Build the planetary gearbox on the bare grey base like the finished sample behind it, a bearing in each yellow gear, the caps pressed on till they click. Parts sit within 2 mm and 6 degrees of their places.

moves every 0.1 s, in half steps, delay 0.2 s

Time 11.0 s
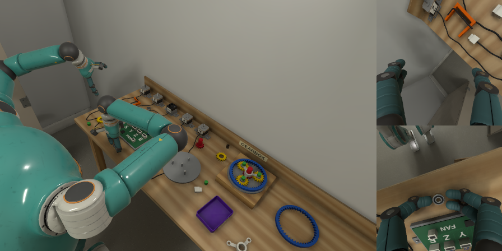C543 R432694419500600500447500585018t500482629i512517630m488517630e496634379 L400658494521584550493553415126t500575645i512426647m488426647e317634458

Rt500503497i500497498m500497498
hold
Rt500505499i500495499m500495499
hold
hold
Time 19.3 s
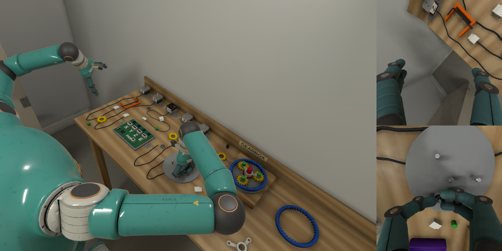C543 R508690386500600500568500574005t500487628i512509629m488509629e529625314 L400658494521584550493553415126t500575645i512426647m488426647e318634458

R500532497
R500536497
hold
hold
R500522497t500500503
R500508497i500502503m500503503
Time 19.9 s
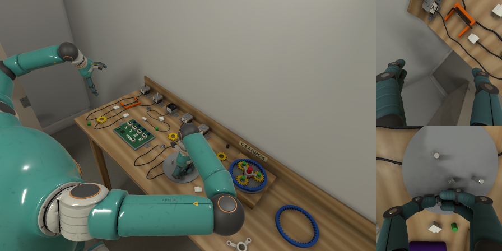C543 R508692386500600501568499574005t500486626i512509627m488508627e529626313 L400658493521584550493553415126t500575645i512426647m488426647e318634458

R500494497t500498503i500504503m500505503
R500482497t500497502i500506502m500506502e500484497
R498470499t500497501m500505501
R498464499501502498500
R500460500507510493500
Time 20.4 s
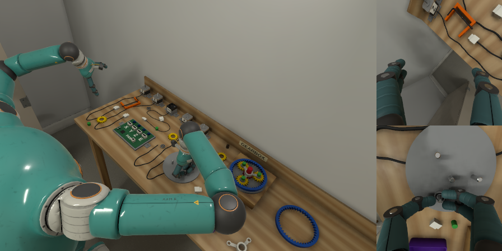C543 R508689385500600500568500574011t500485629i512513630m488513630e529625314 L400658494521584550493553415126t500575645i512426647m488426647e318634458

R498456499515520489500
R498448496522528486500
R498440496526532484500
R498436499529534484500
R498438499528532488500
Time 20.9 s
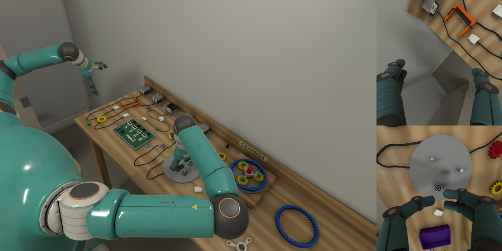C543 R508676385510599512578485560014t500484629i512515630m488515630e529619309 L400658494521584550493553415126t500575645i512426647m488426647e318634458

R498442499520530497500
R498448499510528503500
R500462500505520504500
R500478500502512504500
R501490498
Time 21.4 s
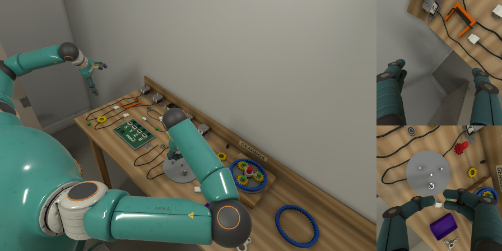C543 R508660385521594525590471532014t500484629i512515630m488515630e527613302 L400658494521584550493553415126t500575645i512426647m488426647e318634458

R500498500
hold
hold
L514500491498494496500
L534500477495486489500
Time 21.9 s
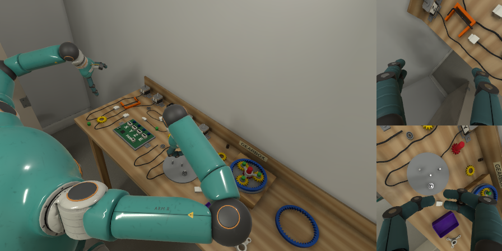C543 R508658385521595525592472529014t500484629i512515630m488515630e527612303 L400658494521584550493553415126t500575645i512426647m488426647e318634458

L557500465491478481500
L575500453486472475500e573524525
L591500442482470470500e576508525
L597500437479472468500e576500520
L584500445481476472500
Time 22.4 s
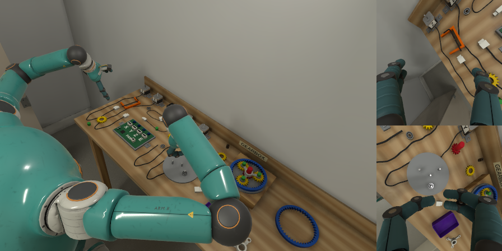C543 R508658385521595525592472529014t500484629i512515630m488515630e527612303 L414658485525584547517544412126t500575645i512426647m488426647e329639462

L566500456485482477500
L544504470487490483500
L524500483493494490500
L510500493
hold
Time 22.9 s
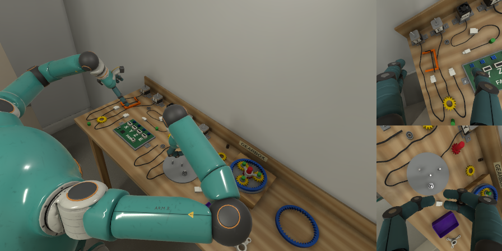C543 R508658385521595525592472529014t500484629i512515630m488515630e527612303 L433659473536584540540526412126t500575645i512426647m488426647e346642466

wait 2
B500499500
L500500500498500499500 B501495499
B502488497
L503500500 B504482495
B505477494
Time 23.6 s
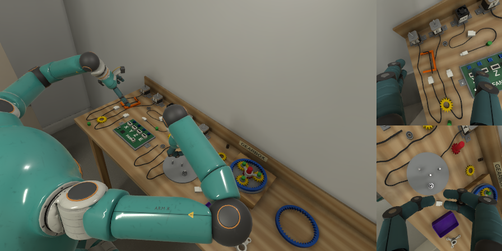C543 R508658385521595525592472529014t500484629i512515630m488515630e528612302 L434659472537584540541524412126t500575645i512426647m488426647e348643465

B505473493
B505469492
B506467491
B507466491
B507465491
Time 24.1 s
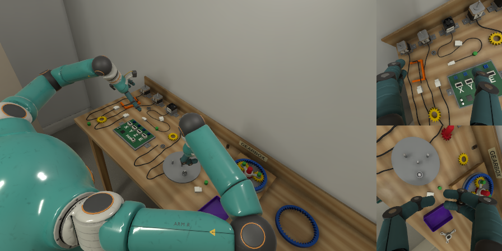C543 R522658376521595524592472527014t500484629i512515630m488515630e539612293 L449659464538584539539524411126t500575645i512426647m488426647e363643460

B507465491
B506467491
B505470492
B505474493
B504479494
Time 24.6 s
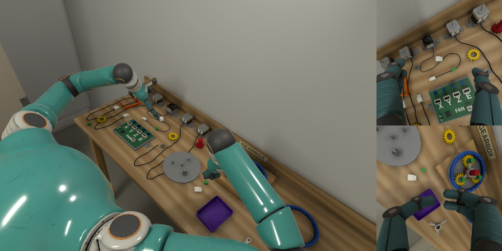C543 R541659362522595524593472523014t500484629i512515630m488515630e554612278 L471659453539584538535524410126t500575645i512426647m488426647e385643452

B503484496
B502489497
hold
hold
hold
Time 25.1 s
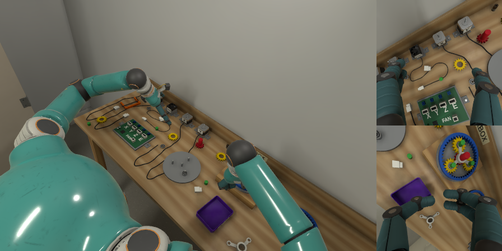C543 R551659354522595523594472521014t500484629i512515630m488515630e563612270 L483659446540584537534524409126t500575645i512426647m488426647e397643447

hold
hold
hold
hold
hold
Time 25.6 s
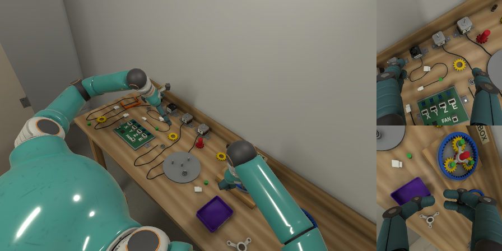C543 R551658354523595523594472521014t500484629i512515630m488515630e563612270 L483659446540584537533524409126t500575645i512426647m488426647e397643447

hold
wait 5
L493508513t500497500i500503500m500503500
L484516526503498500500t500489500i500511500m500511500
L474526543506494502500t500488500i500512500m500512500
L466536557506492505500t500489500i500511500m500511500
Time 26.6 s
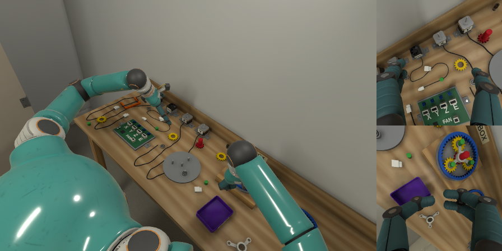C543 R551658354523595523594472521014t500484629i512515630m488515630e563612270 L482660448540584537534524409126t500573646i512428647m488428647e396643447

L461542568498494513500t500492500i500511500m500511500
L457544577486494522500t500494500i500511500m500511500
L455544583476492527500t500495500i500511500m500511500
L455542583469492529500t500495500i500511500m500511500
L455538583465494529500t500493499i500511495m500511495
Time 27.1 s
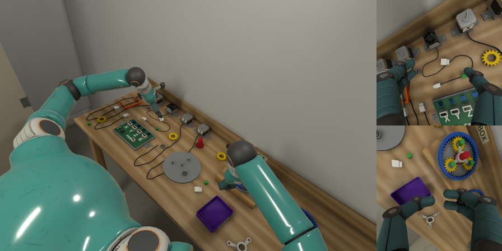C543 R551658354523595523594472521014t500484629i512515630m488515630e563612270 L472670466527590535536525410094t500558646i512447647m488447647e386643446

L456536582464494526500t500492499i500511491m500511491
L465536566469496519500t500491500i500513485m500513485
L475532546477496515500t500491496i500511488m500511488
L487526525486498509500t500491493i500511492m500511492
L496518509492498504500t500491489i500509497m500509497
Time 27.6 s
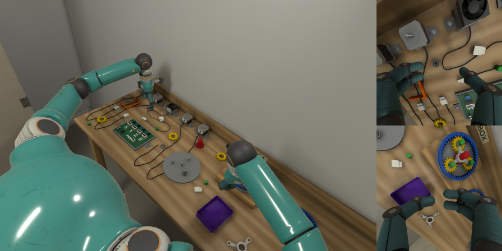C543 R551658354523595523594472521014t500484629i512515630m488515630e563612270 L460681485504600505537504407064t500547645i512466636m488466636e394641447

Lt500488487i500504499m500504499
Lt500490491i500504500m500504500
L500500500502500501500t500492495
Lt500494498
Lt500495500
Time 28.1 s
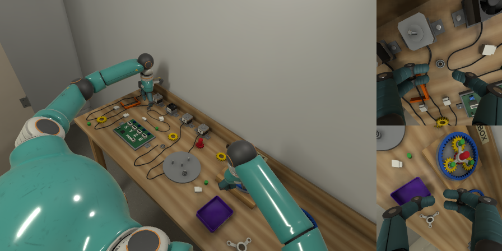C543 R551658354523595523594472521014t500484629i512515630m488515630e563612270 L459684487500600500538500408038t500531630i512475631m488475631e398641447

Lt500497499i500505498m500505498
Lt500498500i500501500m500501500
hold
L500502500i500498501m500498501
L500508500
L503516500
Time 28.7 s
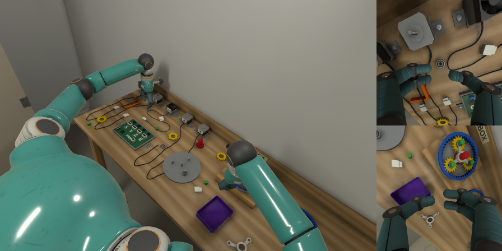C543 R551658354523595523594472521014t500484629i512515630m488515630e563612270 L459684487500600500538500408029t500525629i512479630m488479630e398641447

L503522500
L503526500
L503528500
L501528498
L500526500
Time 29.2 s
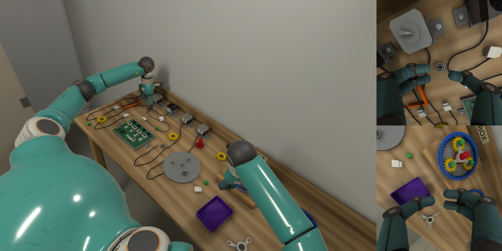C543 R551658354523595523594472521014t500484629i512515630m488515630e563612270 L460689487500600500538500408030t500524629i512477631m488477631e398643447

L500520500
L500512500
L500506500
L500504500
hold
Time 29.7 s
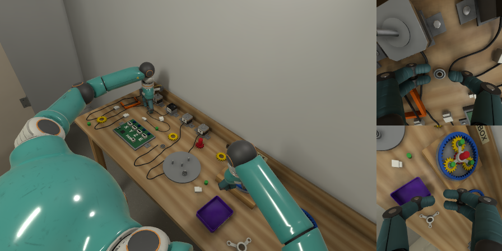C543 R551658354523595523594472521014t500484629i512515630m488515630e563612270 L460694487500600500538500408030t500524629i512477631m488477630e398646446

hold
Lt500491500i500508500m500508500
Lt500498500i500501500m500501500
L501502498t500496499i500503499m500503499
Lt500495497i500504498m500504498
Lt500494497i500505498m500505498
Lt500495498
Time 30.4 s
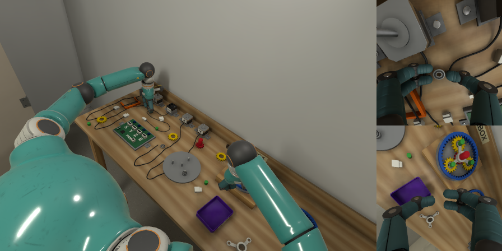C543 R551658354523595523594472521014t500484629i512515630m488515630e563612270 L460695487500600500538500408022t500520629i512481630m488481630e398646446

L500500500498500499500t500496499i500503499m500504499
Lt500498500i500502500m500503500
Lt500497500i500503500
Lm500504499
Lt500496499i500504499m500505499
L500498500t500495498m500506498
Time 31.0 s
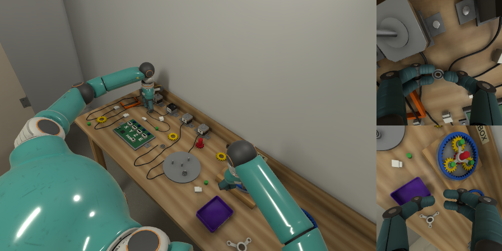C543 R551658354523595523594472521014t500484629i512515630m488515630e563612270 L460695487500600500538500408014t500516628i512485629m488484630e398646446

L500492500
L500484500t500494498i500505498
L502476497503500500500m500506497
L508460479515500493500e471498499
L513448458526500484500
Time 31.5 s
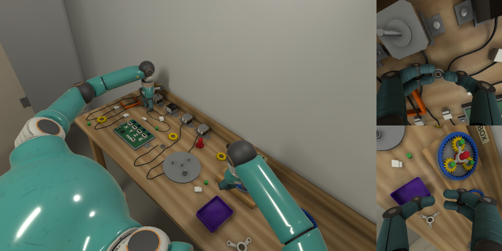C543 R551658354523595523594472521014t500484629i512515630m488515630e563612270 L460692487500600500538500408014t500515628i512485630m488484630e398645446

L515460444527500483500
L519478442523500485500
L522486442522502484500
L522486439520502482500
L528488417523502475500
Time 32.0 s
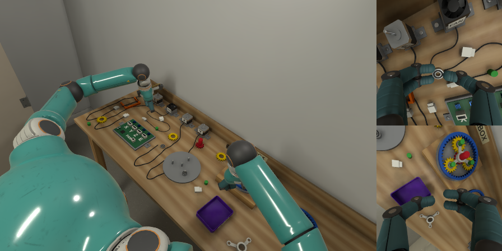C543 R551658354523595523594472521014t500484629i512515630m488515630e563612270 L465683475513597522539515409014t500515628i512485630m488484630e387644446

L537490394527502470500
L542494383517502473500e512538494
L545496382502504480500
L545498387487504491500
L545500387476504502500
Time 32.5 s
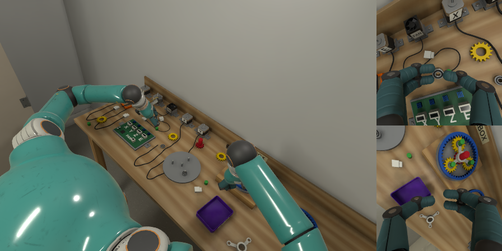C543 R551658354523595523594472521014t500484629i512515630m488515630e563612270 L474680449535585539542523412014t500515628i512485630m488484630e383650444

L548500389467504518500e609482507
L549500390461504531500e616442510
L548500389464502536500e620426500
L547504391470502535500e617430488
L538506409479500529500e596438483
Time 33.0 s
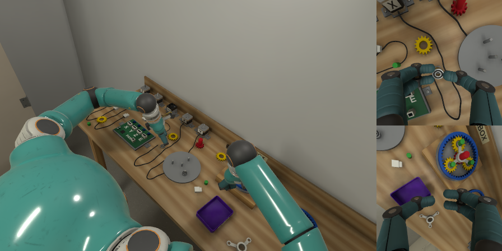C543 R551658354523595523594472521014t500484629i512515630m488515630e563612270 L487680418524596514538504408014t500515628i512485630m488484630e408649445

L528508434486500522500e575464478
L519506457491500516500e551490480
L510508475496500509500
L505506489498500503500
L502502497
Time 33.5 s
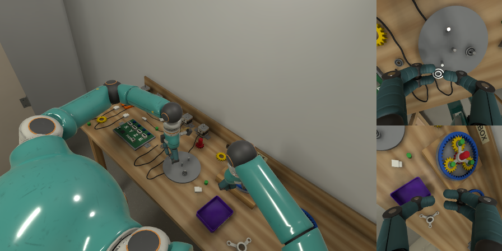C543 R551658354523595523594472521014t500484629i512515630m488515630e563612270 L494682398501600500538500407013t500515629i512486630m488484630e433636440

hold
hold
L500500500
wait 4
L503504500499500502500
L506508499
L507510500499500502500
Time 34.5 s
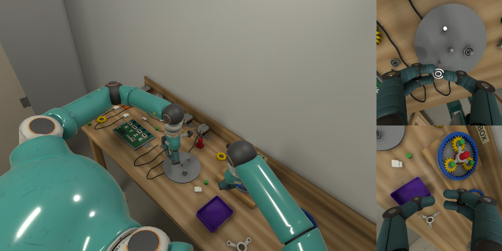C543 R551658354523595523594472521014t500484629i512515630m488515630e563612270 L495682397501600499538499407013t500515629i512486630m488484630e434637439

L506510502497500500500
L504510501
L502510501
L500508500
L500506500
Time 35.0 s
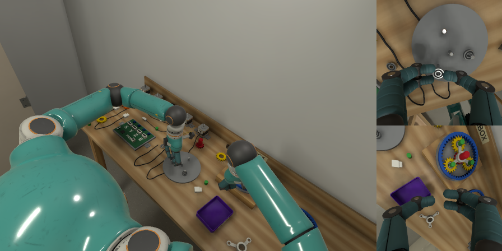C543 R551658354523595523594472521014t500484629i512515630m488515630e563612270 L496685397500600497538498407013t500515629i512486630m488484630e435638439

L500506500
L500506500
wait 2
Lt500497498i500502499m500503498
L500502500t500500501i500501500m500501500
Lt500502500i500498500m500498500
Lt500503500i500497500m500497500
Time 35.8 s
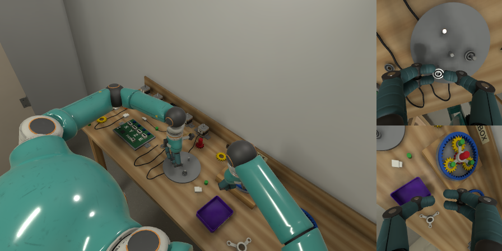C543 R551658354523595523594472521014t500484629i512515630m488515630e563612270 L496686397500600498538498407014t500515629i512486630m488484630e435639439

L500500500
Lt500502500m500499500
L500496500t500502500i500499500
L500494500
L500494500i500499501
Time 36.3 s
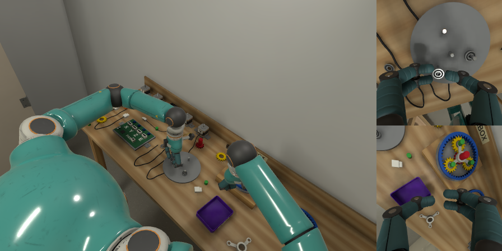C543 R551658354523595523594472521014t500484629i512515630m488515630e563612270 L496686397500600498538498407019t500518629i512483630m488481630e435639439

L499496502
Lt500500501
L500498500
hold
hold
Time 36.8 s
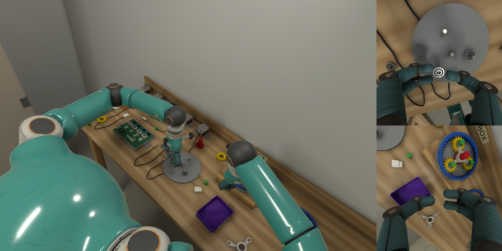C543 R551658354523595523594472521014t500484629i512515630m488515630e563612270 L496685397500600498538498407021t500520629i512482631m488481630e435639439

L501500498503500502500t500496500i500504500m500504501
L501500498506500502500t500495500i500505500
Lt500495500i500505500m500505500
Lt500496500i500505500m500505500
Lt500497500i500504500m500505500
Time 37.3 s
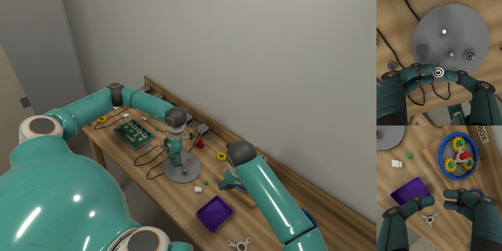C543 R551658354523595523594472521014t500484629i512515630m488515630e563612270 L497685397499600500538501407014t500516630i512485631m488484631e436638438

L498502499t500497500m500504500
L498504499t500501499m500501499
L500508500t500500499m500501499
L500514500i500501500
L500518500
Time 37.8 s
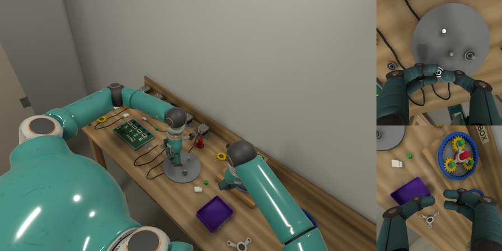C543 R551658354523595523594472521014t500484629i512515630m488515630e563612270 L496686397499600500538501407006t500513629i512490630m488490630e436638438

L500524500m500500501
L500526500
L497528500
L497530500
L500532500
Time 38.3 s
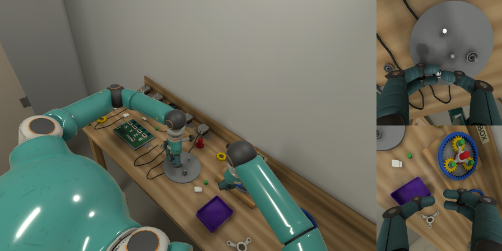C543 R551658354523595523594472521014t500484629i512515630m488515630e563612270 L496688397499600500538501407003t500512627i512492629m488491629e436640438

L500532500
L497530500
L497530500
L497536500
L497538500
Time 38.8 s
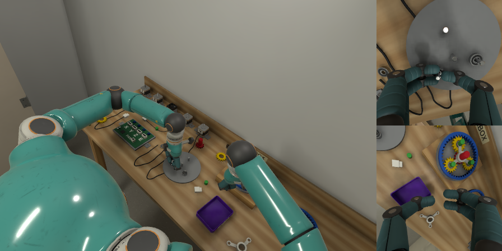C543 R550658353523595523594472521014t500484629i512515630m488515630e563612270 L496692397500600501538501407002t500512627i512493628m488492628e435642438

hold
hold
L497524500t500502504i500497504m500497504
L498510499t500506504i500492504m500492504
L498496499t500511505i500487504m500487504
L497482500t500513504i500485503m500486503
